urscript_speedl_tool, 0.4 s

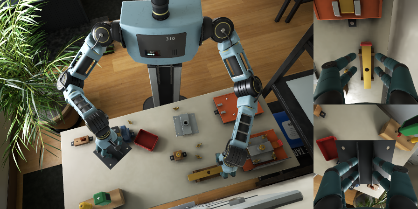R -265 924 238, 1 98 -20, -66 -14 -74, 33, tips 19 -24 130, 19 25 131, -19 24 131, -19 -24 131. L 241 1053 179, 0 100 -1, 20 -1 -98, 41, tips 19 29 131, 19 -29 131, -19 -29 131, -19 29 131. Base. Camera 1138, -6 90 44, 100 7 0

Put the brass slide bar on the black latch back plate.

speedl(in_tool([0.029, -0.126, -0.059, -0.05, 0.09, -0.32]), a=5) # right
rq_move(214) # right
set_thumb([0.000, 0.000, 0.000]) # right
set_index([0.000, 0.000, 0.000]) # right
set_middle([0.000, 0.000, 0.000]) # right
set_ring([0.000, 0.000, 0.000]) # right
speedl(in_tool([0.002, 0.002, 0.037, 0.01, 0.00, -0.01]), a=5) # left
rq_move(159) # left
set_thumb([0.000, 0.000, 0.000]) # left
set_index([0.000, 0.000, 0.000]) # left
set_middle([0.000, 0.000, 0.000]) # left
set_ring([0.000, 0.000, 0.000]) # left
set_base([0.000, 0.000, 0.000])
